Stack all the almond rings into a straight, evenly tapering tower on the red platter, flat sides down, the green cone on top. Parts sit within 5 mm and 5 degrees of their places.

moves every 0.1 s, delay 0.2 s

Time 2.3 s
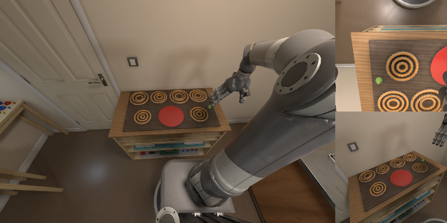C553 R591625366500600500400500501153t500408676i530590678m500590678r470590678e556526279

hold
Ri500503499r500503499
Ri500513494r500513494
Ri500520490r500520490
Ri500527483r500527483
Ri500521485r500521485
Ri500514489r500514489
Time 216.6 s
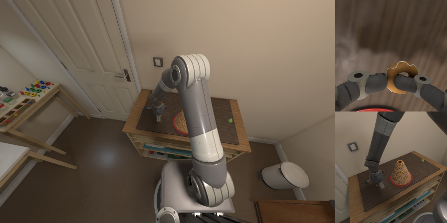C553 R483696390500599517500483599008t500483657i530595676m500514660r470599675e518551326

R535462493
R536463493
R537464493
R538465492
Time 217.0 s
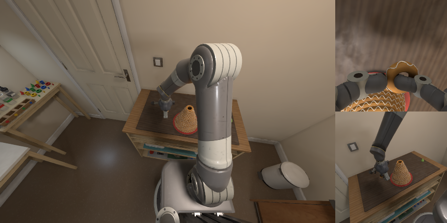C552 R498679387500598517500483598008t500483657i530595676m500514660r470596676e530539315

R539466492
R540467492
R541470492
R541474492
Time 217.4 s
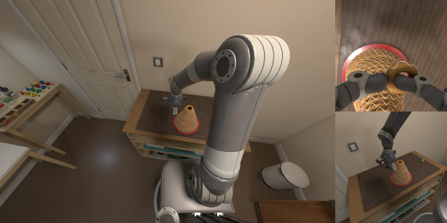C553 R515663383500598517500483598008t500483657i530595676m500514660r470596676e539530300

R540480492
R535491493
R529501495
R518508498
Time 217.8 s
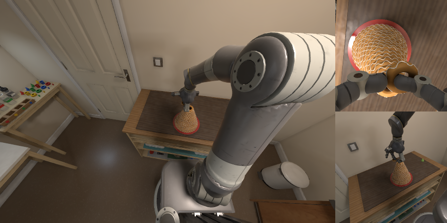C552 R533651380499599517500483599008t500483657i530595676m500514660r470596676e542526288

R507510499
R501506499
hold
R500500500500500499500
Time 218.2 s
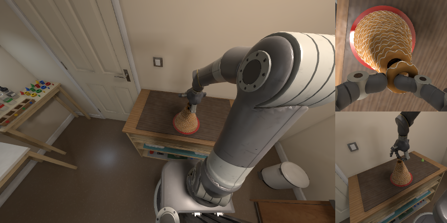C553 R541653378499599517500483599008t500483657i530595676m500514660r470596676e544526287

hold
hold
R500505500
R500510499
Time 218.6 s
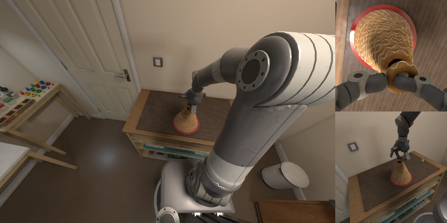C553 R541654378500599516500484599008t500483657i530595676m500514660r470596676e544526288

R500512500
R500511500
R500508500
R500505500t500503499m500494496r500499500
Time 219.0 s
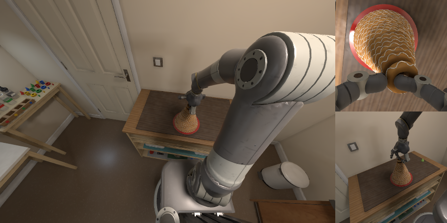C553 R541658378500599516500484599008t500483657i530595676m500514660r470596676e544527290

Rt500501500m500498499
Rt500499500m500501500r500501500
Rt500498500m500502500r500501500
Rt500496500m500504500
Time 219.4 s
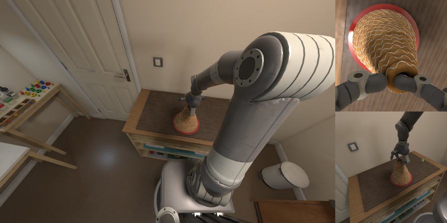C553 R541660378500599516500484599008t500483657i530595676m500514660r470595676e545527292

Ri500510495m500504500r500509495
Ri500519489m500503500r500516491
Ri500520488m500502500r500520487
R500497500i500518488r500515489
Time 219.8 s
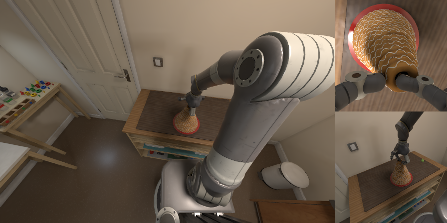C553 R541660378500599517500483599015t500480657i530597675m500517660r470598675e545527292

R500494500i500511492r500513490
R500491500t500500501i500507494r500509493
R501488500i500504496
R507485500r500502498
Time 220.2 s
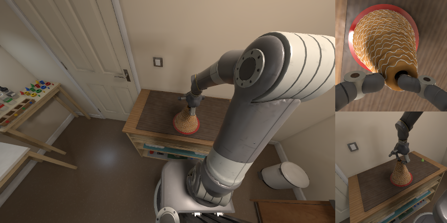C553 R541659378500599516500484599017t500479657i530620661m500519660r470619662e545527291

R514485501t500496500m500504500
R526491503t500487501m500513500
R537500504t500487501
R544510505499500501500
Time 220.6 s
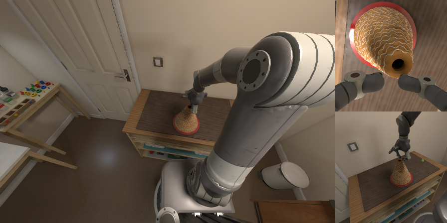C552 R544653378501599517500483599019t500478658i530624657m500520660r470624657e544526287

R548516505
R548521505498500500500t500498500e524510519
R546523505t500499499e526512521
R545525505498500499500e525513521
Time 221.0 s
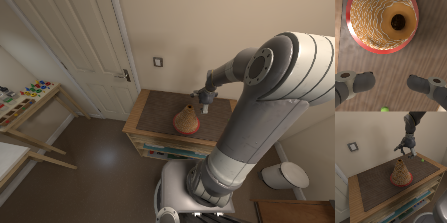C553 R563656380499599516500484599043t500466659i530624657m500532660r470624657e550528291

R544525504498500499500
R544526505498501499500
R544527505498501500500
R544527504497500500500
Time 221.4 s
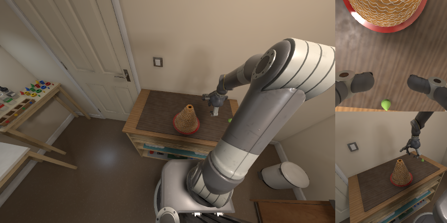C553 R583667382500599512499488599044t500465658i530624657m500532660r470624657e562534301

R544527504497500499500
R543527505498500499500
R543527505499500499500
R544526504499500499500
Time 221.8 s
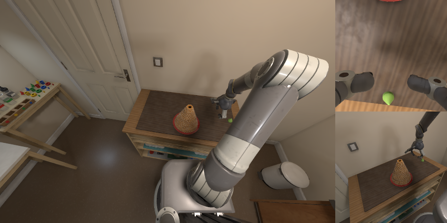C553 R603679383500600507500493600044t500465658i530624657m500532660r470625657e574544311

R545525504
R543523505500500500500
R541521504
R535517503500500499500
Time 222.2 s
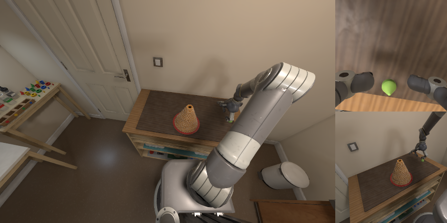C553 R622691385500600505500495600044t500465658i530624657m500532660r470625657e586557317

R528513503
R519510502
R512508501
hold
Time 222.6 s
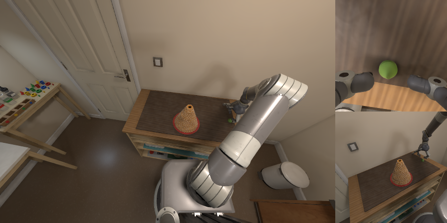C553 R638699387500600504499496600044t500465658i530624657m500532660r470625657e595568320

hold
R499499500
hold
R500501500
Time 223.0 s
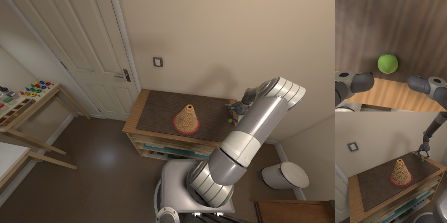C553 R641701387500600504499496600044t500465658i530624657m500532660r470625657e597570321

R501509499
R501517498
R501522498
R500522499
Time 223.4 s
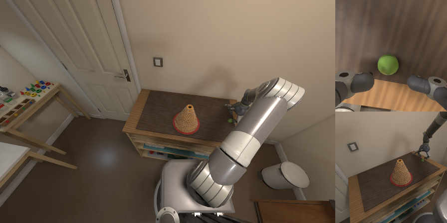C552 R642704387500600504499496600044t500465658i530624657m500532660r470625657e597571321

R499518500
R499513500
R500508500
R500506500t500506500m500496500
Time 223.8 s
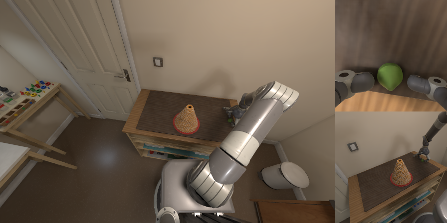C553 R641712386500600504499496600044t500465658i530624657m500532660r470625657e599577323

R500503501m500495500
Rt500506500m500495500
Rm500495500
Rt500498501m500499500
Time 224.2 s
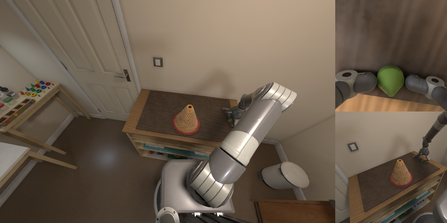C552 R641714387500600504499496600036t500470658i530624657m500529660r470625657e600578324

Rt500499499i500498502m500497498r500498502
Rt500500499i500495504m500496498r500493506
Rt500502499i500493506m500496498r500493506
R500500499i500492506r500492506
Ri500493506m500497499r500492506
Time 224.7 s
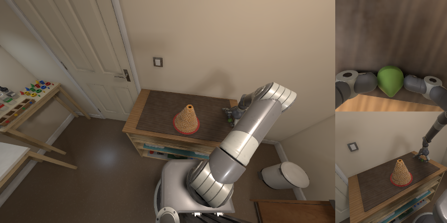C553 R641715387500600504499496600034t500470657i530621660m500526660r470621660e600578324

Rt500502500i500492505r500492506
Ri500492505r500492505
Ri500493505
hold
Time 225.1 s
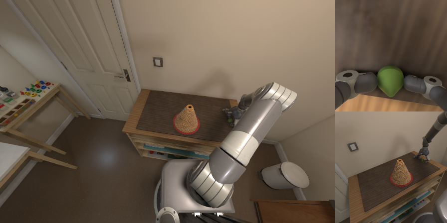C553 R641714387500600504499496600033t500470657i530612667m500526659r470612667e600578324

R500499499t500503499i500495503m500496499r500496503
R500497500
R500494500
R500492500
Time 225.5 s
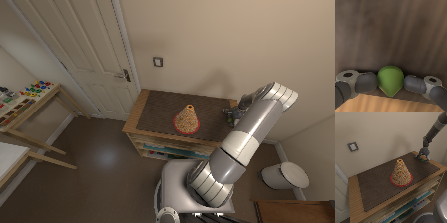C553 R641714387500600505499495600033t500470657i530608670m500526660r470608669e600578323

R500489500
R500487500
R500484500
R498483500
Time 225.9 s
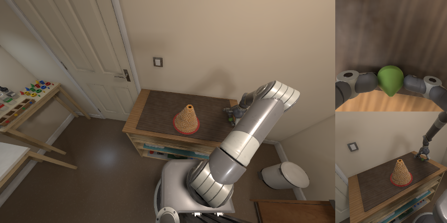C553 R641710386500600505499495600033t500470657i530605671m500526660r470606671e599576323

R491484499
R482484499
R472482499
R464479499
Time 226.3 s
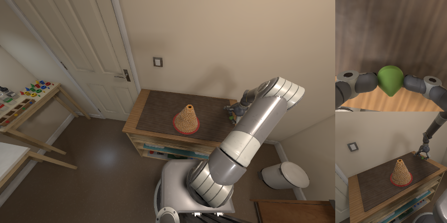C553 R639703386500600505499495600033t500470657i530605671m500526660r470606671e597571321

R459475498
R456473497
R455471498
R456470498499500501500
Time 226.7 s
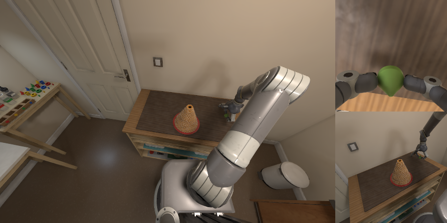C553 R622693386501600505499495600033t500470657i530605671m500526660r470606671e588559319

R457470498e476476486
R457470498e476477485
R457469498e474478485
R456469498e474480484
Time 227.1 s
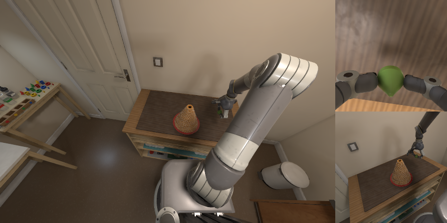C553 R603680385500600505500495600033t500470657i530605671m500526660r470606671e575547314

R456470498e475482484
R457470498e476483484
R456471498e477485483
R455472498e478487483
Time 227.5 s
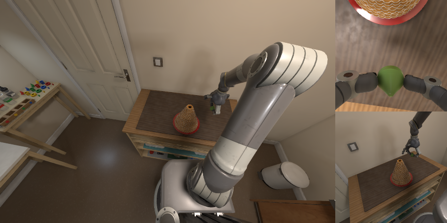C553 R584666384500600505500495600033t500470657i530605671m500526660r470606671e564537306

R454473498e480489484
R454475498
R454480498
R455485498
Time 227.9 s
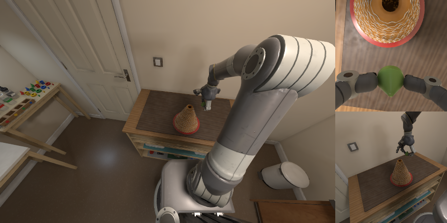C552 R563653383500600504500496600033t500470657i530605671m500526660r470606671e553531299

R461495498
R470503499
R482509499
R492510500
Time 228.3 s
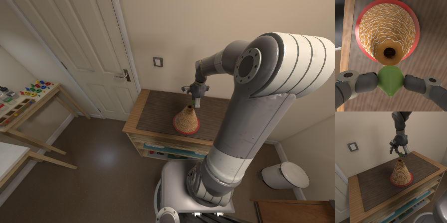C552 R545649383500600504500496600033t500470657i530605671m500526660r470606671e547529295

R497506500
hold
hold
hold
